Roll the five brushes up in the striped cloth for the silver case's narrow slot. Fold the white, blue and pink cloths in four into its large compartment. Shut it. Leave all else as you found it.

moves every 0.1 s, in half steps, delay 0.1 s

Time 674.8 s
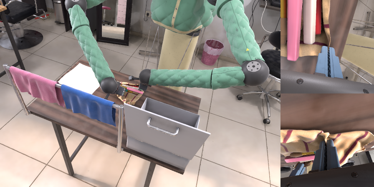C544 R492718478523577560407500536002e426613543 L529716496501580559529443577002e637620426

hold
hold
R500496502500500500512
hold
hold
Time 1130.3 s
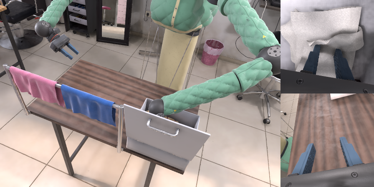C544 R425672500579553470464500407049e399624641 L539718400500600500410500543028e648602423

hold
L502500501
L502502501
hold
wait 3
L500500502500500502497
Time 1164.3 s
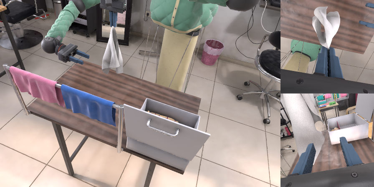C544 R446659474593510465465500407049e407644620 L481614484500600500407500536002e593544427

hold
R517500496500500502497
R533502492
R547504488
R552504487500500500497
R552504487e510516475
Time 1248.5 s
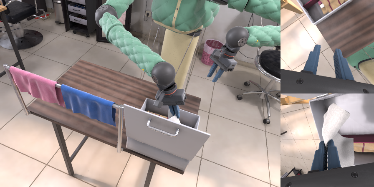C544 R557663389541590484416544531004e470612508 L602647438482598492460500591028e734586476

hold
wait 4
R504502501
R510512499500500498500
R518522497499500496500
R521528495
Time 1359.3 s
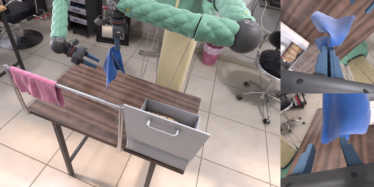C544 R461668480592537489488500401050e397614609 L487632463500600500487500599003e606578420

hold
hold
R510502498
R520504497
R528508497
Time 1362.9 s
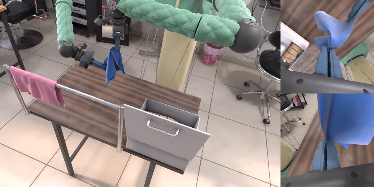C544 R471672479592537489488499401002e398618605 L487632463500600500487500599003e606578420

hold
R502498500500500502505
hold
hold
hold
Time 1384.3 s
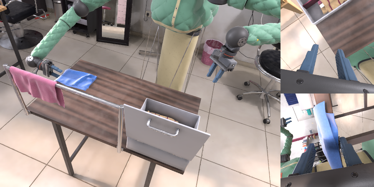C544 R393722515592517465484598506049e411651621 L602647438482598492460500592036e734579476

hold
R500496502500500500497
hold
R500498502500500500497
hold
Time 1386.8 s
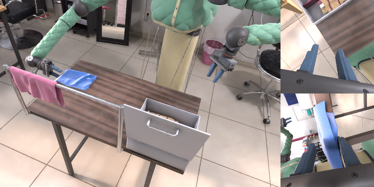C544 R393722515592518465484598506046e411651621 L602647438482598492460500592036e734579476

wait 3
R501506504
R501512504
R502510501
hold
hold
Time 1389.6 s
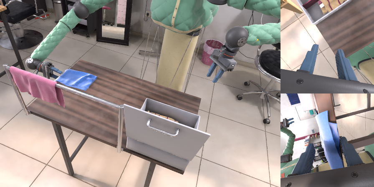C544 R395722511593515465486599505050e413653618 L602647438482598492460500591036e734579476

hold
hold
R499496502
R496506501
R490510494
R488514485
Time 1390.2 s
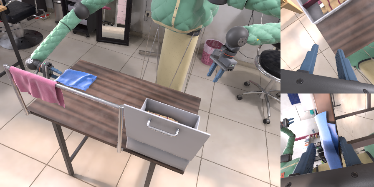C544 R394723511593514465487599504047e413653617 L603647439482598492460500592036e734579476

R489508472e512502427
R489502472
R490496476
R496494484
hold
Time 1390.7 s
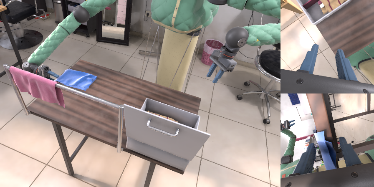C544 R391725504593513465487599504047e415654604 L602647438482598492460500592036e734579476

R500496502
hold
hold
R500494502
R500488502
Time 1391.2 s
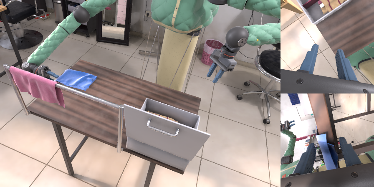C544 R391724503593513465487599504047e416654602 L603647438482598492460500592036e734579476

R501482504
R501480504
R501480504
R500480502
R499482502
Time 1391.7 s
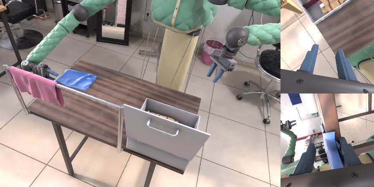C544 R391720503593514465487599504047e414653606 L603647439482598492460500592036e734579476

R497482503
R497484505
R497488505
hold
hold
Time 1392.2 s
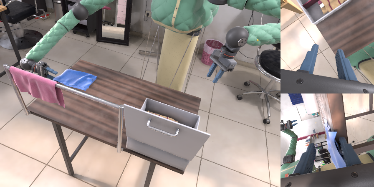C544 R390717503593514465487599504047e413651608 L603647438482598492460500592036e734579476

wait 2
R497494505500500498500
R493494506
R491492506499500496500
R492490508497500495500
R492490508497500495500
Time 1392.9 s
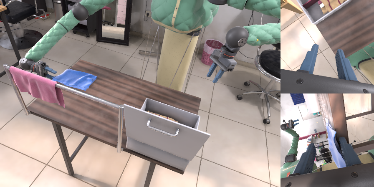C544 R389716504593511465490599504047e413651607 L603647438482598492460500592036e734579476

R494492508499500494500
R497492505499500494500
R497492505
hold
hold
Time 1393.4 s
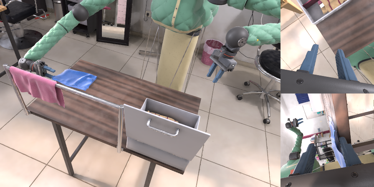C544 R387715505593507465493600502047e414652605 L602647438482598492460500592036e734579476

hold
R504498501
R508500500
R512502499
R514502498
R517502502
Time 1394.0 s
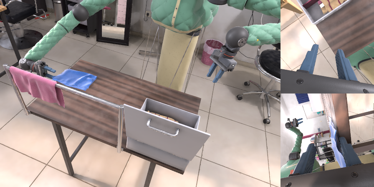C544 R388715505593507465493600502047e414652606 L603647438482598492460500592036e734579476

R516500506
R511500512e501500496
R505498513e499498496
R504498517e500500498
R506498517
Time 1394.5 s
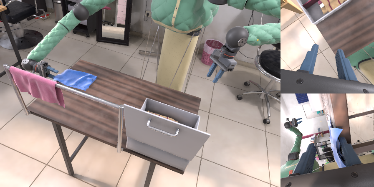C544 R391716505593507465493600502047e413652610 L603647438482598492460500592036e734579476

R505496513
R503498512
hold
hold
hold
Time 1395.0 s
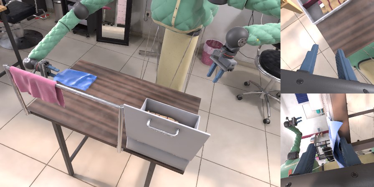C544 R392716508593507465493600502047e413652614 L603647438482598492460500592036e734579476

R504498507
R505498513
R504496517
R504496516
R506496515
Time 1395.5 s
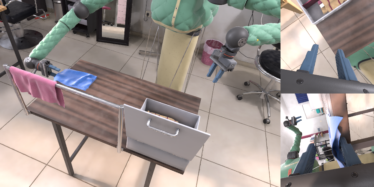C544 R393716511593507465493600502047e413652616 L602647438482598492460500592036e734579476

R505496511
R502496508
hold
hold
R500500502500500500497
hold
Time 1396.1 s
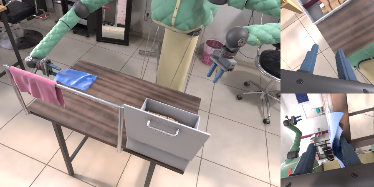C544 R394716512593507465493600502047e412652619 L602647438482598492460500592036e734579476

R501500504
R501500504
R500502502500500500497
R500502502
R499504502500500500497
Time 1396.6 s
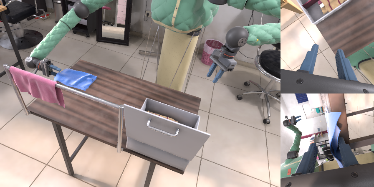C544 R394717512593507465493600502041e413653619 L602647439482598492460500592036e734579476

R499504504
R500504502498500500497
R500504502
R500502502500500500497
R499500504
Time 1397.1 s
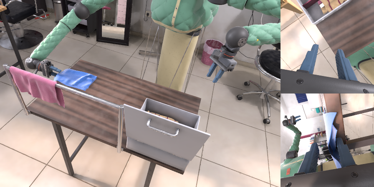C544 R394719512593507465493600502035e413653617 L602647438482598492460500592036e734579476

R500500502500500500497
R500498502
R500498502500500500497
hold
R500498502500500500497
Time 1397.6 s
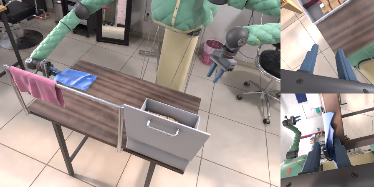C544 R393719512593507465493600502026e413654617 L602647438482598492460500592036e734579476

hold
R500496502500500500497
hold
R501498504500500500497
hold
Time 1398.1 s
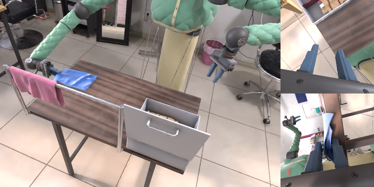C544 R393719512593507465493600502017e413654617 L602647438482598492460500592036e734579476

R500498502500500500497
hold
R502496501498500500497
hold
R501498504500500500497
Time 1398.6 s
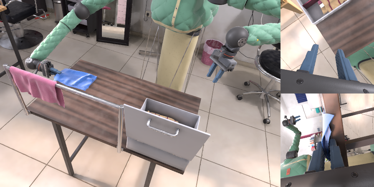C544 R393719512593507465493600502011e413654617 L602647438482598492460500592036e734579476

hold
R500498502500500500497
hold
hold
hold
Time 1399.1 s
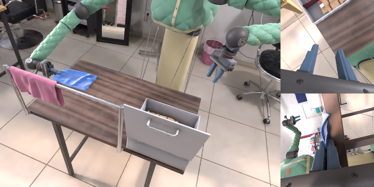C544 R393719512593507465493600502003e414654617 L602647438482598492460500592036e734579476

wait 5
R499496502501500504500
R499496502502500508500
R497494505505500513500
R495494505506500517500
R491490506507500521500e480470511
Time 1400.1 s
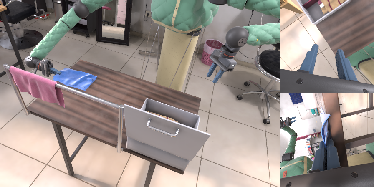C544 R393719513593515465486599505003e412652619 L602647438482598492460500592036e734579476

R491488504508500523500
R487482505508500525500
R487482507510500524500
R485478506510502524500
R483476506508502525500
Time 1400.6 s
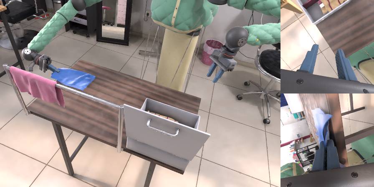C544 R390716513587536467466593513003e407643626 L602647439482598492460500592036e734579476

R482472509508500525500
R477468508508500525500
R477464508508500525500
R477462508510500524500
R479462507510500524500e483456504
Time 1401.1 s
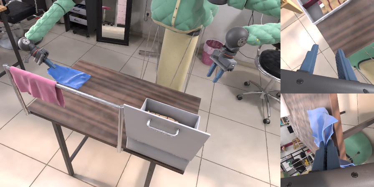C544 R385709515578555470448583519003e402633634 L602647439482598492460500592036e734579476

R481464507510500524500
R483466506508500523500
R486470503507500521500
R489476505506500517500
R491478504505500513500
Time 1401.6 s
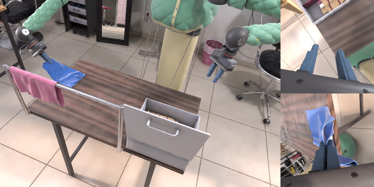C544 R380700516563574476431568526003e398622638 L602647439482598492460500592036e734579476

R495482503504500509500
R494486501502500508500
hold
R500496502500500502500
hold
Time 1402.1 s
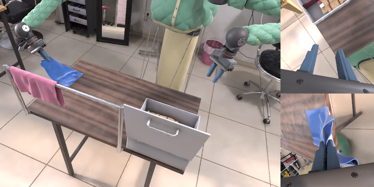C544 R378697516558578477427562528003e397619640 L602647439482598492460500592036e734579476

hold
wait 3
R497496505501500504500
R493494506504500507500
R491492504505500511500
R493492504506500515500
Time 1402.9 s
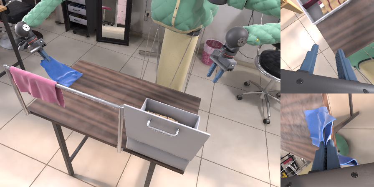C544 R377697517555581479424559529003e397618640 L602647439482598492460500592036e734579476

R500490502507500519500
R508488500507500521500
R516486496508500523500
R521486493508500525500
R527488491511500526500
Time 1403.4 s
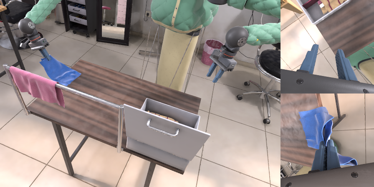C544 R379695516539591484415542532003e396614641 L602647439482598492460500592036e734579476

R527492491511500526500e493482481
R527496491511500526500
R529498491509500527500
R531500492509500527500
R532500490511500526500
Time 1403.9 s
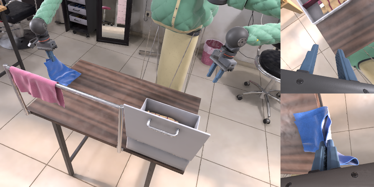C544 R385694514519598492408520535003e395610640 L602647438482598492460500592036e734579476

R531500490511500526500
R531502490511500526500
R527502491511500526500
R527504491511500526500
R525506492509500527500
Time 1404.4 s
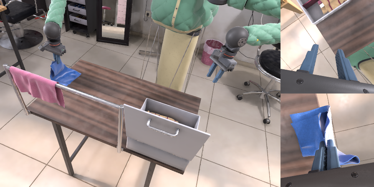C544 R394695510492600503407492536003e394609633 L602647438482598492460500592036e734579476

R523510494511500526500
R523512494511500526500
R523514492511500526500
R521514493511500526500e505510445
R519514495511500526500e506512445
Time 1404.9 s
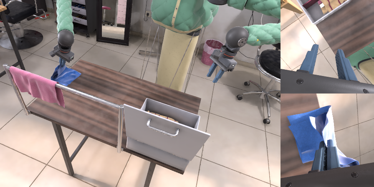C544 R400699508469594512412467534003e395612623 L603647438482598492460500592036e734579476

R519516495508500525500e507514449
R517516496508500523500
R516516496508500523500
R514514497507500521500
R514514498506500517500
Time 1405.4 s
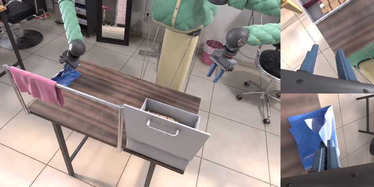C544 R404703506451585518421448531003e396615611 L603647438482598492460500592036e734579476

R512512499506500515500
R508512500505500513500
R506512500505500511500
R506508500504500509500
R504506501502500508500
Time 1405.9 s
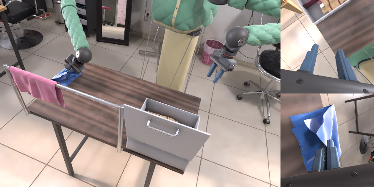C544 R407707505439576523429435527003e399618603 L603647438482598492460500592036e734579476

R502502501501500504500
hold
hold
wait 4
R504502501501500504500
R508508498501500506500
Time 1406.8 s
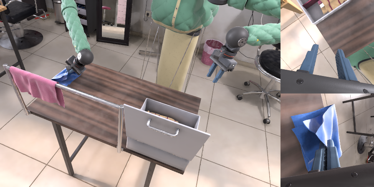C544 R407708505437574523430433527003e399619601 L603647438482598492460500592036e734579476

R512512497502500510500
R510514498505500511500
R512518497505500513500e514514459
R510518498505500513500e515514461
R508516498503500512500e516516465
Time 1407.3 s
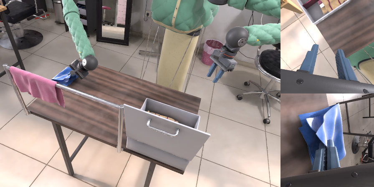C544 R410712503430567526437426524003e402622595 L603647438482598492460500592036e734579476

R508518500503500512500e516518467
R506514500504500509500
R504510501503500505500
hold
hold
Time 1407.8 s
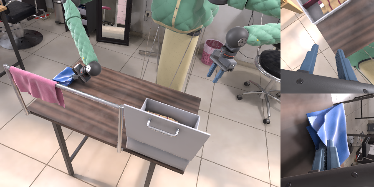C544 R412716503426561528443420521003e404625590 L603647438482598492460500592036e734579476

hold
hold
hold
R499500502
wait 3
R501498504500500500515
hold
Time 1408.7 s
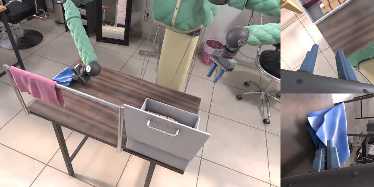C544 R412717503426561528443420521003e405625589 L603647438482598492460500592036e734579476

hold
hold
hold
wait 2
R506496499
R514494497
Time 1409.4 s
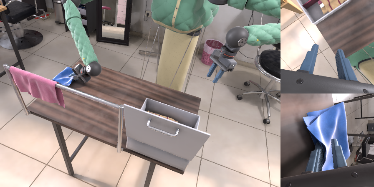C544 R412717503426561528443420521018e405626589 L603647438482598492460500592036e734579476

R519492495498500499500
R521490495
R521488495499500496500
R519488495498500492500
R516488496496500491500
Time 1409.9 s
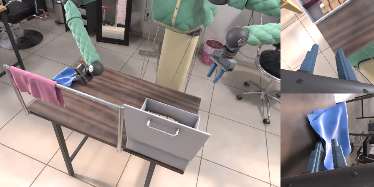C544 R417715501427562528442421522018e405626588 L603647438482598492460500592036e734579476

R514488497496500491500
R512486497496500493500
R508484498496500493500
R506488500499500494500
R503492503499500496500
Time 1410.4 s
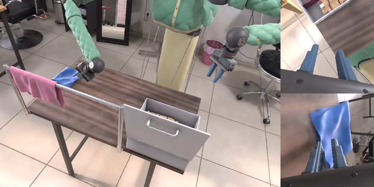C544 R420712500431568525436427525018e405626590 L603647438482598492460500592036e734579476

R500494502
hold
R500498502
hold
R500498502500500498537
R499492502499500496500e499494494
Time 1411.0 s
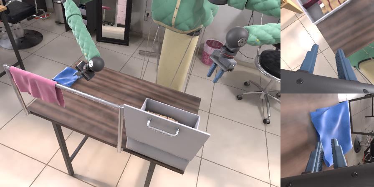C544 R421711500433569525435428525018e404625590 L603647438482598492460500592036e734579476

R499486502496500493500e495490503
R497482503495500489500e493490512
R497480505495500487500e492490517
R493478506494500485500
R493478506494500483500
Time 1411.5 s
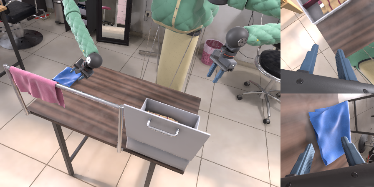C544 R420708500438575523430434527055e402622594 L603647438482598492460500592036e734579476

R491478506493500479500
R489480507490500478500
R486480510490500476500
R484482510489500474500
R480482511489500472500
